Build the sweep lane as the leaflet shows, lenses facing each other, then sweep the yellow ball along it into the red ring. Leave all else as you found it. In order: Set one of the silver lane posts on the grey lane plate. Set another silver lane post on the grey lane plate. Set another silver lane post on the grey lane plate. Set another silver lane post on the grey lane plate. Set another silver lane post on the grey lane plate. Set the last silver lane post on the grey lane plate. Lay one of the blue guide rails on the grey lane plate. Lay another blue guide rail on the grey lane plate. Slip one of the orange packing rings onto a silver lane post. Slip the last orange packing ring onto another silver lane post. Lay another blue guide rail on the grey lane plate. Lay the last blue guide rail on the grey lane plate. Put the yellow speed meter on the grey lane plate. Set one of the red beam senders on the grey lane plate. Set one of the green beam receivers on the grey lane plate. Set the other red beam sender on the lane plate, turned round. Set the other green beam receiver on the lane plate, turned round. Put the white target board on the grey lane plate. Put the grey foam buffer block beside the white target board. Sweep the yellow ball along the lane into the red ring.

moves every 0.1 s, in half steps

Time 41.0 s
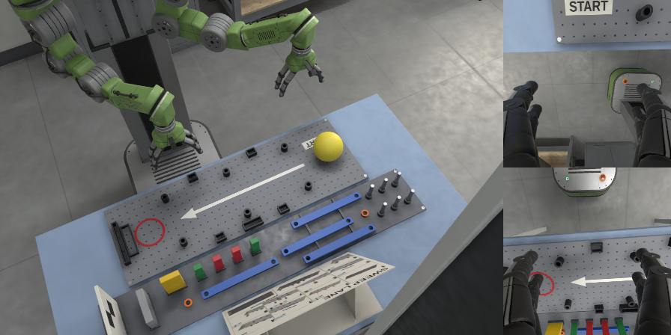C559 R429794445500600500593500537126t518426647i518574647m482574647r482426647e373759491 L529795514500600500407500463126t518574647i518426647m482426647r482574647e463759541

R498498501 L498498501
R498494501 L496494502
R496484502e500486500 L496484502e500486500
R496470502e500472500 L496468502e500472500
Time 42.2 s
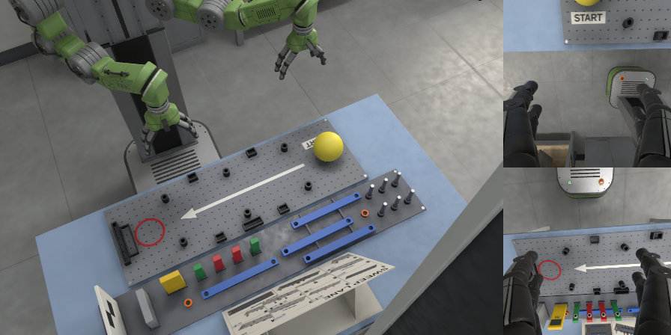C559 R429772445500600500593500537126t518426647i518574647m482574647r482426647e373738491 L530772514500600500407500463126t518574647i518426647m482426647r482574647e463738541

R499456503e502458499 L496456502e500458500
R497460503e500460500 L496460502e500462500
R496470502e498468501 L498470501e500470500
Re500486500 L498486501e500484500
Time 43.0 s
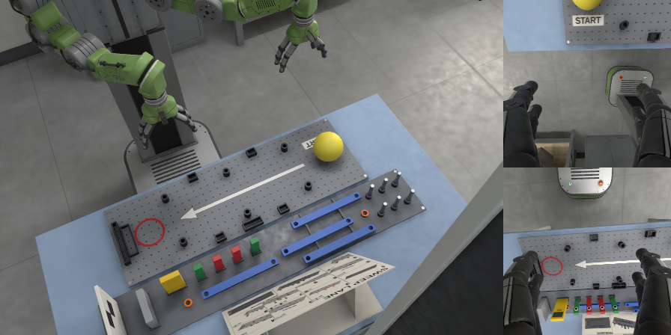C559 R429765445500600500593500537126t518426647i518574647m482574647r482426647e373730491 L529765514500600500407500463126t518574647i518426647m482426647r482574647e463730541

L498500501
B502504500
B506511501
B511520502
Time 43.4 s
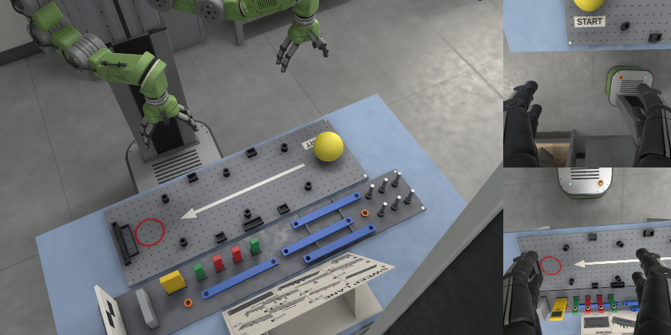C559 R430765445500600500593500537126t518426647i518574647m482574647r482426647e376730491 L531765513500600500407500463126t518574647i518426647m482426647r482574647e465730540

L506502500500500500500 B516529502
B520537502
B524543503
B527548504
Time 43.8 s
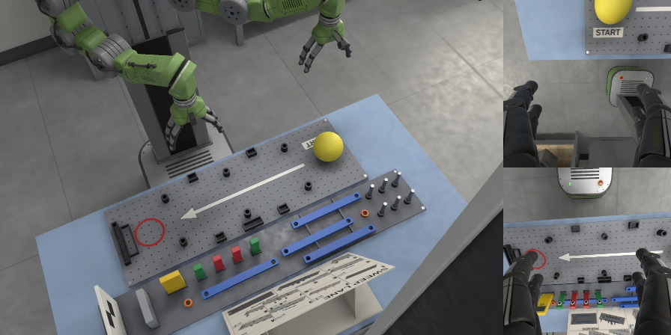C559 R452765443500600500592500538126t518426647i518574647m482574647r482426647e393730489 L552765512500600500408500462126t518574647i518426647m482426647r482574647e482730539

L501500502 B529553504
B530556504
B531558504
B532558504
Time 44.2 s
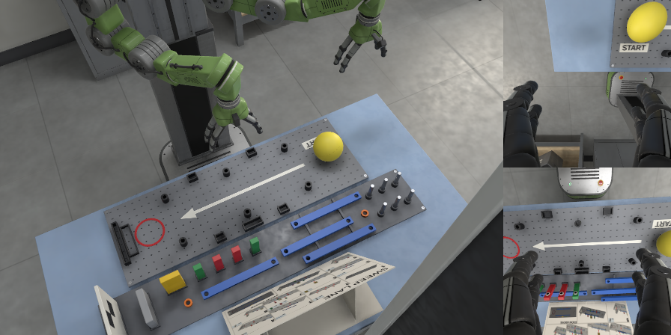C559 R480765441500600500592500539126t518426647i518574647m482574647r482426647e420730486 L580766511500600500408500461126t518574647i518426647m482426647r482574647e509730537

B531558504
L496498501 B530556504
B528552504
B526546503
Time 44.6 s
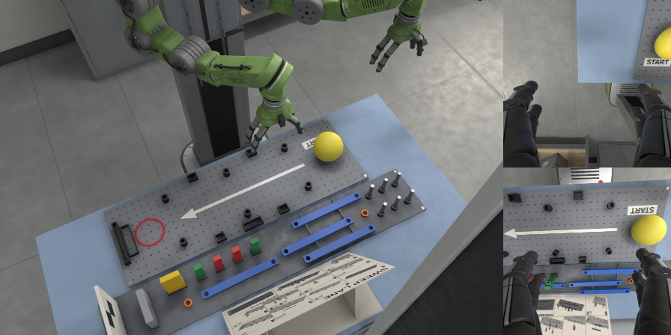C559 R509765439499600500592500540126t518426647i518574647m482574647r482426647e448730483 L607766511500600500409500460126t518574647i518426647m482426647r482574647e536730536

B522540503
B518533502
B514526502
B510517501
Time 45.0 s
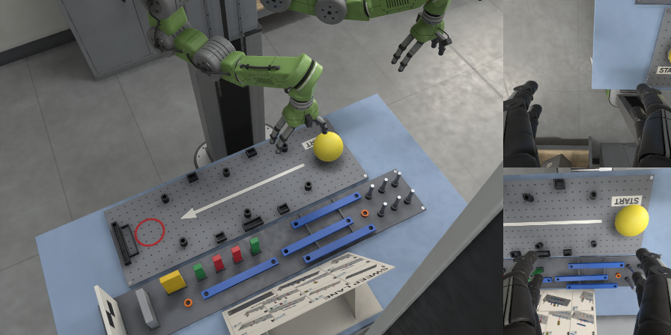C559 R524765438500600500591500541126t518426647i518574647m482574647r482426647e465730482 L622766510500600500409500459126t518574647i518426647m482426647r482574647e552730535

B505508501
hold
hold
hold
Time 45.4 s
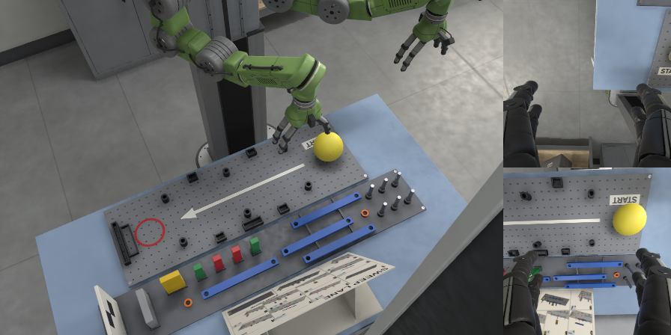C559 R525765438500600500591500541126t518426647i518574647m482574647r482426647e467730482 L623765510500600500409500459126t518574647i518426647m482426647r482574647e555730535

hold
hold
hold
hold
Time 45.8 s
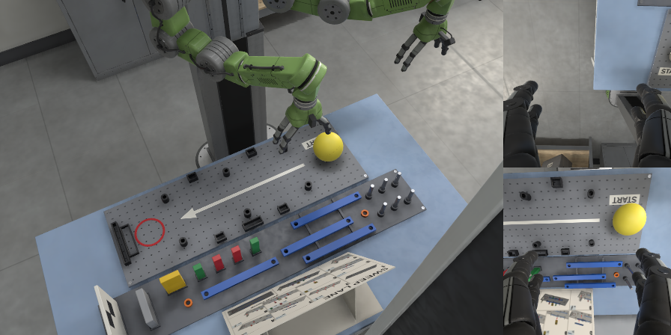C559 R526765438499600500591500541126t518426647i518574647m482574647r482426647e468730481 L624766510500600500409500459126t518574647i518426647m482426647r482574647e555730534

hold
hold
E496501
E477505
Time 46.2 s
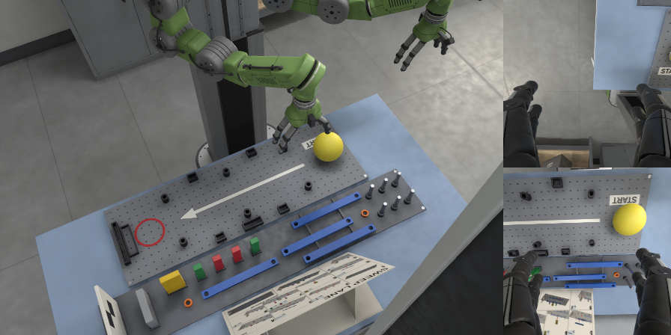C559 R525765438500600500591500541126t518426647i518574647m482574647r482426647e468730482 L623765510500600500409500459126t518574647i518426647m482426647r482574647e555730534

E446512
E412520
E385526
E373529
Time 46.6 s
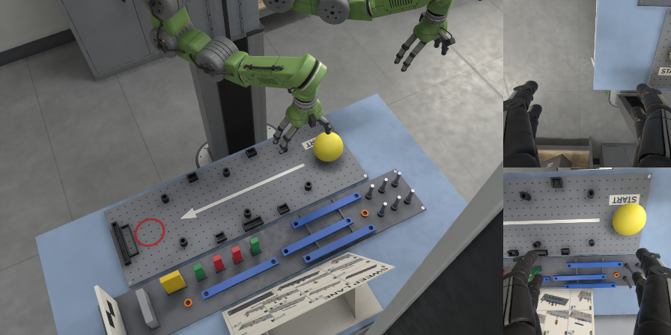C559 R525765438500600500591500541126t518426647i518574647m482574647r482426647e468730482 L623766510500600500409500459126t518574647i518426647m482426647r482574647e555730534

E378528
E400523
E434515
hold
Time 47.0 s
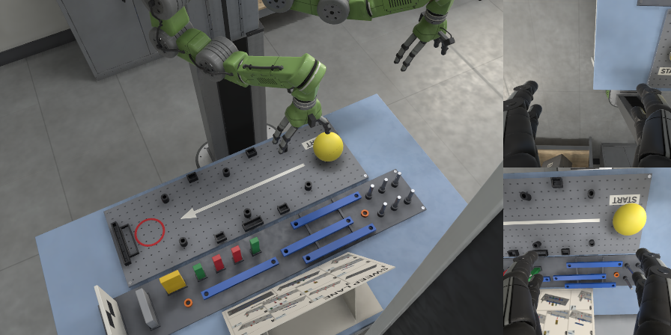C559 R525765438500600500591500541126t518426647i518574647m482574647r482426647e468730482 L623766510500600500409500459126t518574647i518426647m482426647r482574647e555730534

hold
hold
L497498501
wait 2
R483502488t500502500i500499500m500499500r500501500 L495500496t500498500i500502500m500502500r500498500
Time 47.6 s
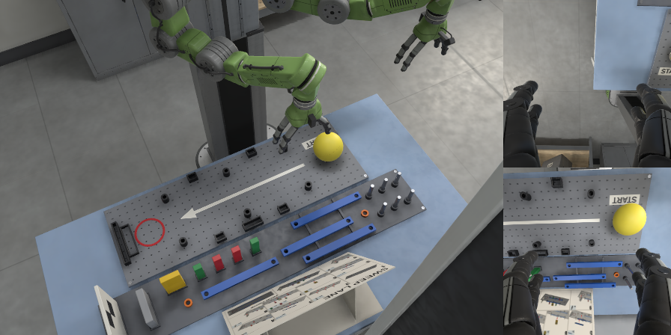C559 R525765438500600500591500541126t518426647i518574647m482574647r482426647e468730482 L623766510500600500409500459126t518574647i518426647m482426647r482574647e555730534

R468506473t500507500i500493500m500493500r500507500 L496504489500502500500t500493500i500507500m500507500r500493500
R447510455t500512500i500488500m500488500r500512500 L492506483500504500500t500488500i500512500m500512500r500488500
R433514444t500511500i500489500m500489500r500511500 L490508478502506501500t500489500i500511500m500511500r500489500
R423516436t500508499i500490499m500490499r500510499 L490510472502510501500t500491500i500511500m500511500r500489500
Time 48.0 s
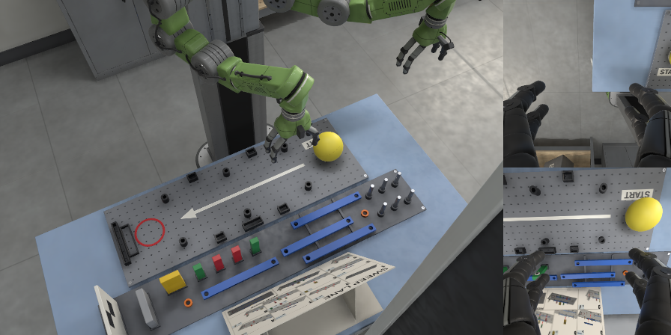C559 R516767429500600500591500541109t518438647i518562647m482562647r482438647e464732479 L622767507499600501408500461109t518562647i518438647m482438647r482562647e555731533

R418518434t500506500i500489500m500489500r500511500 L490512467502512501500t500494500i500511500m500511500r500489500
R415518435t500505500i500489500m500489500r500511500 L490514463503514499500t500496500i500511500m500511500r500489500
R414518436t500506500i500488500m500488500r500512500 L489516460504518500500t500495500i500511500m500511500r500489500
R412518437t500507500i500489500m500489500r500511500 L488516458504522502500t500493500i500511500m500511500r500489500
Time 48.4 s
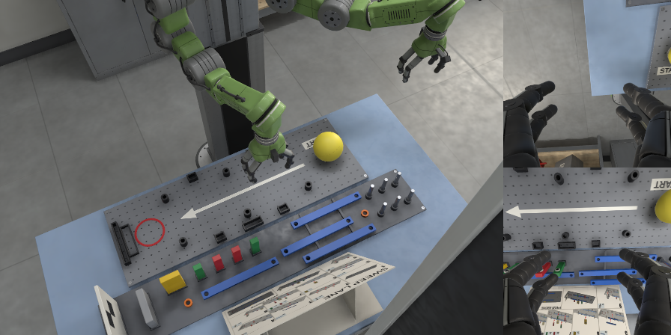C559 R500771416500600501591500541091t518444647i518551647m482551647r482449647e458734475 L621770500499600503405500470091t518556647i518449647m482449647r482551647e556733530

R412518442t500508500i500489500m500489500r500511500 L488518458504522502500t500492500i500511500m500511500r500489500
R409518447t500508500i500488500m500488500r500512500 L489518456504524500500t500491500i500512500m500512500r500488500
R405520452t500509500i500495500m500495500r500505500 L487518455504526500500t500491500i500512500m500512500r500488500
R402520459t500509500i500495500m500495500r500505500 L488518458504528500500t500491500i500512500m500512500r500488500
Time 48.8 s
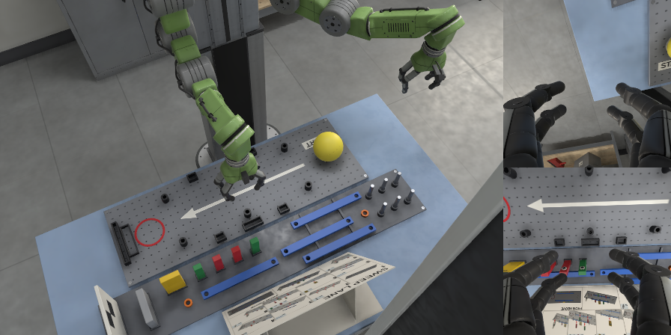C559 R482775403500600501591499541068t518454647i518538647m482538647r482463647e452736471 L619774490499600507401500487068t518546647i518462647m482462647r482538647e558735525

R399520467t500509500i500496500m500496500r500504500e470506489 L487516459504528500500t500492500i500512500m500512500r500488500
R397520475t500502499i500495499m500495499r500505499e467502496 L489514460505528498500t500489500i500513500m500513500r500487500
R395522485t500511498i500481496m500481496r500519496 L488516462505528498500t500488500i500506500m500506500r500494500
R395522496t500504500i500499500m500499500r500501500 L488516462504528500500t500487500i500506500m500506500r500494500
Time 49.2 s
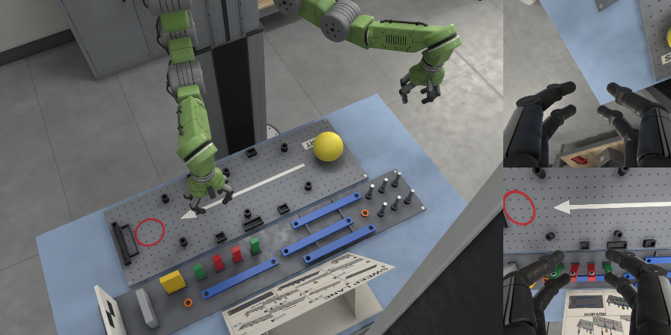C559 R460780396501600501591499541054t518462646i518532646m482532646r482468646e445737470 L617778481501599512400500508041t518534647i518477647m482477647r482523647e558736520

R394522504t500508500i500492499m500492499r500508499 L490514463504528500500t500488500
R395520515t500499501i500509502m500509502r500491502 L490516463505528498500t500494498i500513496m500513496r500487496
R397520525i500506501m500506501r500494501 L489516465506528496500t500498500i500501500m500501500r500499500
R399520532 L489514465505528498500t500498500
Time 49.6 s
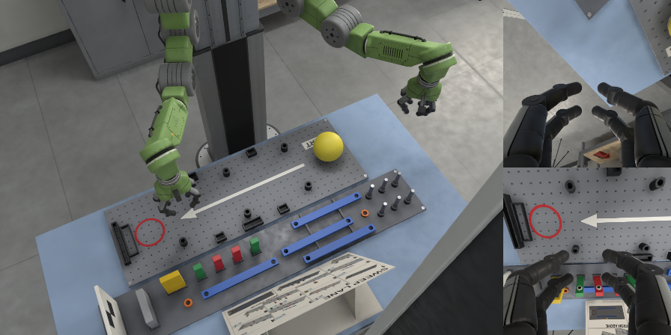C559 R435785398501600500591499541046t518468646i518530647m482530647r482470647e438740473 L615783472505599516405500531019t518521646i518486645m482486645r482514645e558737515

R401520537 L489514465505528498500e497500477
R405520544 L490516463503528497500e497500477
R407518549 L492516464504528495500e495502481
R407518553 L489516465504528495500
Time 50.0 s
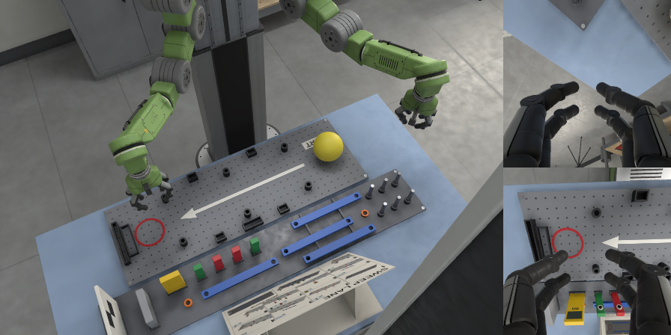C559 R414790407501600500591500541049t518468647i518532647m482532647r482468647e433742480 L613786463511598519414500550022t518519647i518481647m482481647r482519647e558737510

R410518557 L490514463504528495500
R411518559 L490516463503528497500
R413518560 L490518463503528497500
R418516558 L489520460502528495500
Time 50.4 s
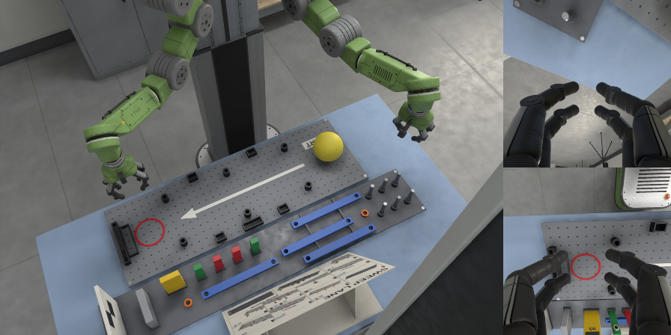C559 R397793417501600500591499541049t518468647i518532647m482532647r482468647e430743486 L612789456516597520424499565022t518519647i518481647m482481647r482519647e557737505

R427514553 L490520458502528495500
R442510542 L490520458502528495500
R463506530 L489522460502526495500
R482502516 L489524460502524496500
